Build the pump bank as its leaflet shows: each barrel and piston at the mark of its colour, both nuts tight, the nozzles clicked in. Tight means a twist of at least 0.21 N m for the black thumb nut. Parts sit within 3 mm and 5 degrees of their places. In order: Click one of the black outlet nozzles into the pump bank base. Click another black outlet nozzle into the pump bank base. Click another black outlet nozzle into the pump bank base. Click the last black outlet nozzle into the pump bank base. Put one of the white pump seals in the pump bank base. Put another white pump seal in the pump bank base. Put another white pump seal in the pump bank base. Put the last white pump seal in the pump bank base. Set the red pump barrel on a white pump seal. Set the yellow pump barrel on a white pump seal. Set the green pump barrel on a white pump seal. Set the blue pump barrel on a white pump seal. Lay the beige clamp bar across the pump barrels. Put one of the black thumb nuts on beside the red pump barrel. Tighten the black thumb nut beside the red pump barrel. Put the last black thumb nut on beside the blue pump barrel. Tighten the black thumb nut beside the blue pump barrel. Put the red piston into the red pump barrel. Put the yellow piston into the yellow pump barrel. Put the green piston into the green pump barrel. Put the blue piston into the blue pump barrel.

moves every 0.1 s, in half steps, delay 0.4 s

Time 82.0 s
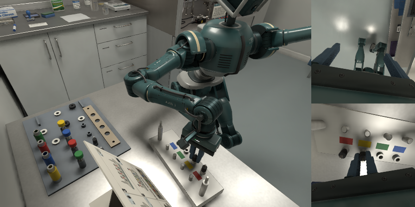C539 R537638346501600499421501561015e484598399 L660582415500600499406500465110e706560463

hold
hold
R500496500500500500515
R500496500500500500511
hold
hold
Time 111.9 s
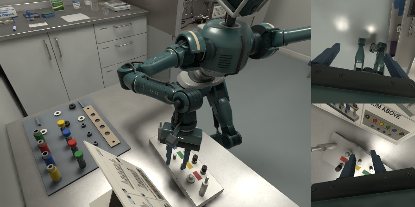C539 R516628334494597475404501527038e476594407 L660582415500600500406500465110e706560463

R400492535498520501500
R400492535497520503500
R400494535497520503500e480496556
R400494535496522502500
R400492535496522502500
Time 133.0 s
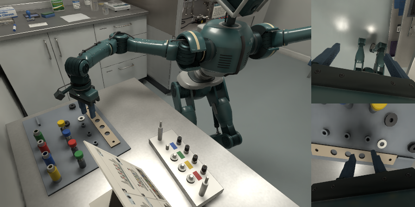C539 R432635395500600498415500552039e459586466 L660582415500600500406500465110e706560463

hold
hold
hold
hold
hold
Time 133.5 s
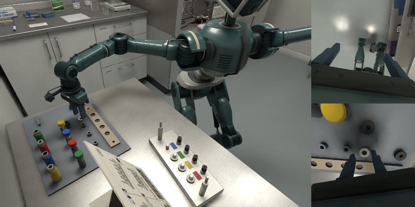C539 R422642400500600499417500556039e459587466 L660582415500600500406500465110e706560463

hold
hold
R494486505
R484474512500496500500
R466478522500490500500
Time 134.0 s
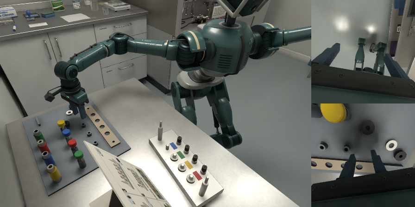C539 R422642400500600499417500556039e459587466 L660582415500600500406500465110e706560463

R449488532500482500500
R440500537500480500500
R443510535500482500500
R459518526500488500500
R474522514
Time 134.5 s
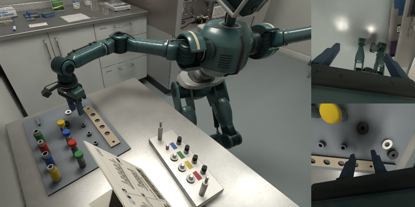C539 R418638403500600499415500553039e459586466 L660582415500600500406500465110e706560463

R487516506
R497506503501500502500
hold
hold
R497512499
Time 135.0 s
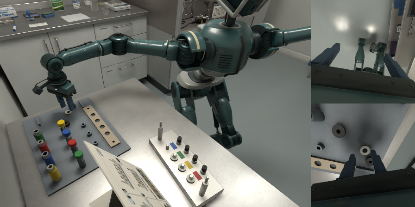C539 R405641411501600499409501541039e459587464 L660582415500600500406500465110e706560463

R497522497
R499522498
R500516500
R500514500
R500514500
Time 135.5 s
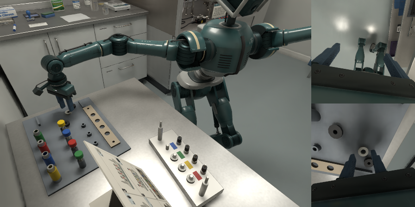C539 R404643411500600499409500541039e459588464 L660582415500600500406500465110e706560463

hold
hold
hold
R500500500500500500462
hold
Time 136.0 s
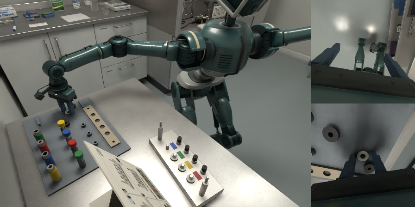C539 R404648411500600499409500541039e459589464 L660582415500600500406500465110e706560463

hold
hold
hold
hold
R504488498
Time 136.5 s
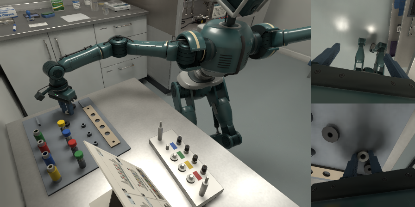C539 R404648411500600499409500541028e459590464 L660582415500600500406500465110e706560463

R509464496
R529450487500498500500
R556450474500496500500
R578458464500496500500e504492522
R591466458501496497500e502500514
R595470454501496497500
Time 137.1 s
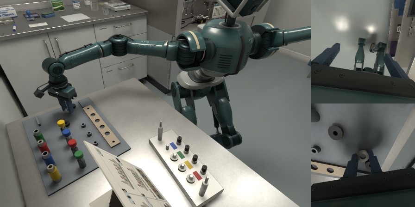C539 R406643410500600499409500541027e459588464 L660582415500600500406500465110e706560463

R597472453499494498500
R598474455499494498500
R598472455501494497500
R597472453502494499500
R597474453500494500500
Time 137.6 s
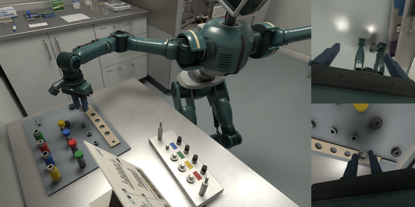C539 R429632399499600499407500537027e460586468 L660582415500600500406500465110e707560463

R596472456499494498500
R596472456499494498500e501490449
R597472453502494499500
R595472454502494499500
R595472454499494498500
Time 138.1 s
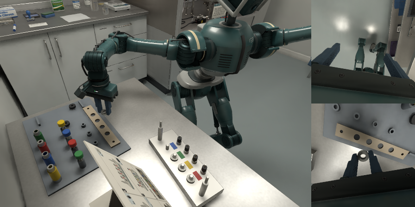C539 R456624387500600499405500531027e459585462 L660582415500600500406500465110e707560463

R596474456500494500500
R596478456500494500500
R597486453500494500500
R594504455499494498500
R588528457499496498500
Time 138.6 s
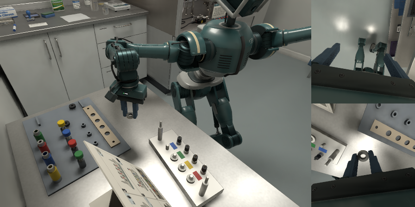C539 R483616374500600500403500526027e460585444 L660582415500600500406500465110e706560463

R573552466500496500500e522514452
R551574476500496500500e511510477
R529578487499496498500e499508498
R513568494e496506506
R504544498e496502506
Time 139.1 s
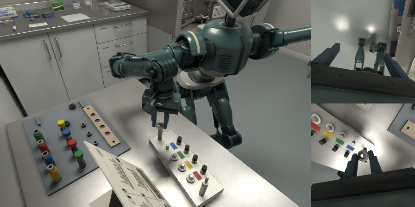C539 R508618362500600500402500521027e467592421 L660582415500600500406500465110e706560463

R500518500
hold
hold
R499506498
R499514498
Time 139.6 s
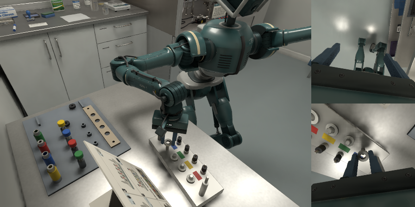C539 R514634359501600500402500519027e469594418 L660582415500600500406500465110e706560463

R500518500
R500516500
R500518500
R500522500
R500520500
R500514500
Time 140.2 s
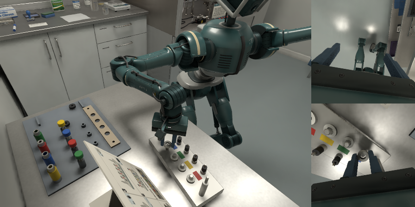C539 R514637359501600500402501519027e469594419 L660582415500600500406500465110e706560463

hold
R500502500
hold
hold
hold
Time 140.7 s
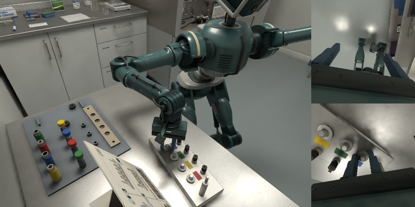C539 R514642359501600500402500519027e468594419 L660582415500600500406500465110e706560463

hold
hold
hold
R502502499500500500515
R502502499500500500509
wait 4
R498486501
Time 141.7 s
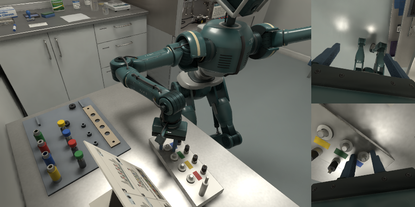C539 R514642359501600500402501519040e468594419 L660582415500600500406500465110e706560463

R498464501
R484450499498502501500
R459450497496504502500
R430458497492508502500
R407470494488514503500
R394480494488516503500
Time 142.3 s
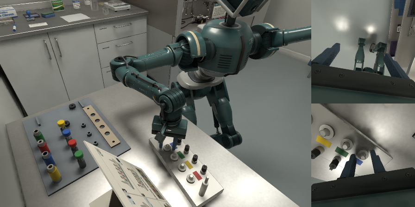C539 R514639359501600500402501519036e468594419 L660582415500600500406500465110e706560463

R390488496486516504500
R389492494485518505500
R389492494485520507500e487488548
R389492494485520507500e491494537
R389492494484518508500
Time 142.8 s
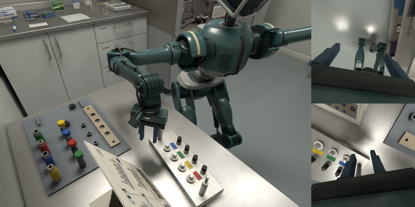C539 R494629358498600492404501529036e463589429 L660582415500600500406500465110e706560463

R389492494485518509500
R389492494486520509500
R389492494486520509500
R387490495485520511500
R387490495487518510500
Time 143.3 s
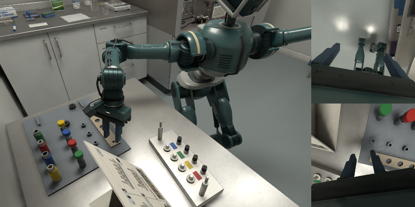C539 R463626356490597479411501545036e460585442 L660582415500600500406500465110e706560463

R387490495487516510500
R391492493489516510500
R395494496491514509500
R412502495493510508500
R437514496496506506500
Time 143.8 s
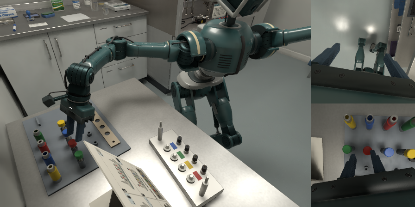C539 R431624355478593470421501561036e460584445 L660582415500600500406500465110e706560463

R465518496497504503500
R488510497
hold
hold
hold
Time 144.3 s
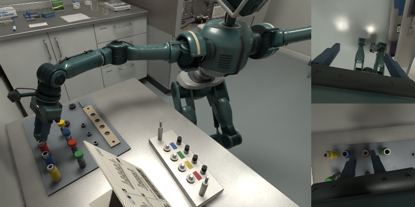C539 R405625354468589466428500569036e461586437 L660582415500600500406500465110e706560463

R506508499501498497500
R511520499
R506534499
R501544502
R500550500
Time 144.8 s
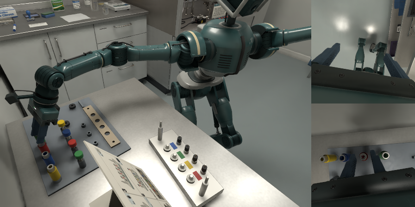C539 R404626354467588466428501570036e461587437 L660582415500600500406500465110e706560463

R500550500
R502536499
R502520499
R500508500
hold
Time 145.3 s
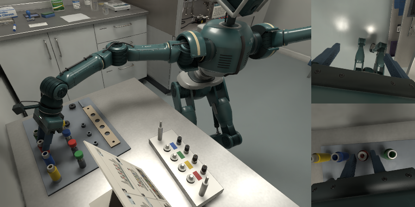C539 R405637354468589466428501569036e461587438 L660582415500600500406500465110e706560463

hold
hold
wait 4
R500498500499500498464
hold
R500500500
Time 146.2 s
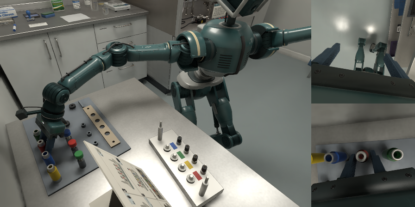C539 R405641354468589466428501569036e461587438 L660582415500600500406500465110e706560463

hold
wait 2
R502488499
R502466499
R512440497500498500500
R530422493500494500500
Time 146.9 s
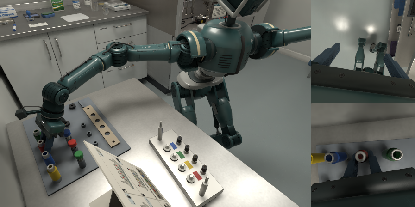C539 R405641354469589466428502569026e461587438 L660582415500600500406500465110e706560463

R550422490501492502500e497498512
R571432487500492500500
R585444483500492500500
R595456481500490500500
R601468480500488500500
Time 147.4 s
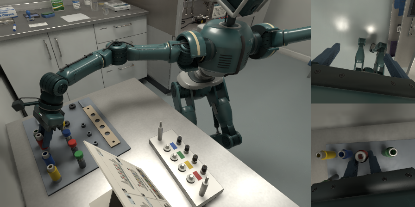C539 R408629353470589465426501568025e461586439 L660582415500600500406500465110e706560463

R601476480500488500500
R603480479500488500500
R606484477499488498500
R607488479500488500500
R605488480500488500500
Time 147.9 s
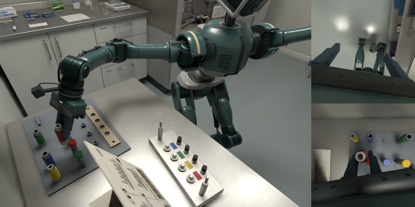C539 R432615349472589463421501561025e460585441 L660582415500600500406500465110e706560463

R604490478500488500500
R604492478500486500500
R604494478499486498500
R604496478499488498500
R604498478500488500500
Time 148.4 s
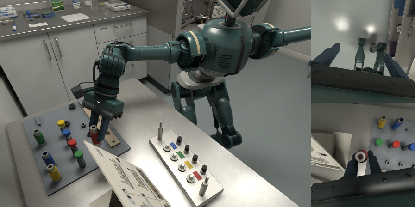C539 R461610343476588460414501552025e462586436 L660582415500600500406500465110e706560463

R605500480500488500500
R603504481500488500500e532514441
R603510479500488500500e536510444
R601516480500490500500
R601526480500490500500
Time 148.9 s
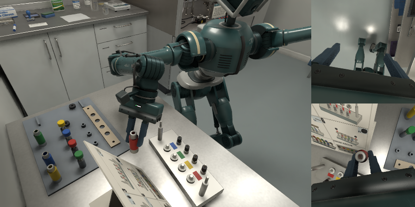C539 R490609337482588457409501541025e467591421 L660582415500600500406500465110e706560463

R591540482497490499500
R575556485497490499500
R553560491500492500500
R529554496
R511538499
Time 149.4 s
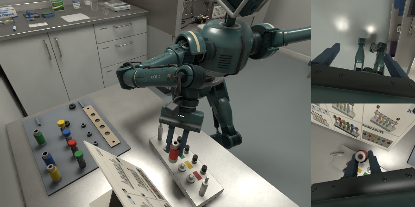C539 R518612331486589456405500531025e478595405 L660582415500600500406500465110e706560463

hold
R500502500
R500498500
hold
R501502502
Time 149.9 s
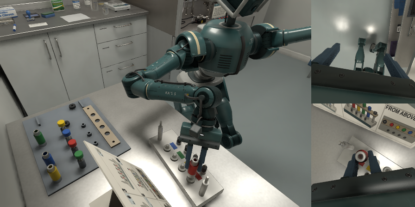C539 R531627329488588455403500526025e483601401 L660582415500600500406500465110e706560463

R505508502
R505512502
R503514503
R501516502
R500518500
R500514500
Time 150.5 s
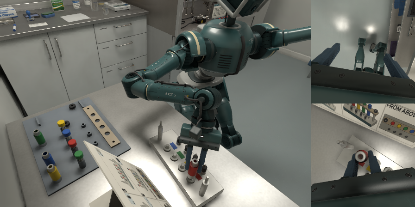C539 R531628329488588455404501526025e483601401 L660582415500600500406500465110e706560463

hold
R500500500
hold
hold
R500502500500500500514
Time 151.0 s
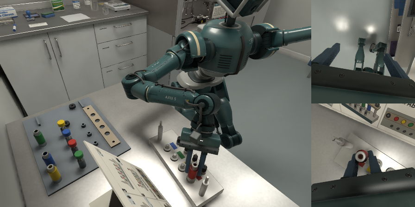C539 R532633329488588455403500526025e482602402 L660582415500600500406500465110e706560463

R500500500500500500511
hold
hold
R500488500
R500468500
R496446502
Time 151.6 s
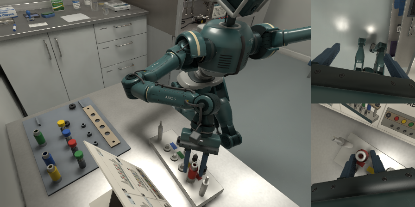C539 R532633329488588455403500526036e482602402 L660582415500600500406500465110e706560463

R491430504500502500500
R475430512500504500500
R449440524500508500500
R426456534500510500500
R413474540500512500500
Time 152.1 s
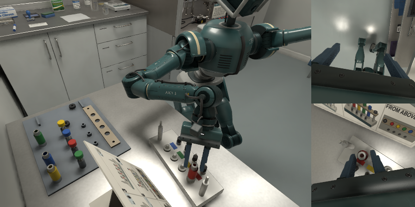C539 R531624330488588455404501526036e483601401 L660582415500600500406500465110e706560463

R409486542500512500500
R407496541502512499500
R404502540502514499500
R404506536501514502500
R403508527501514502500
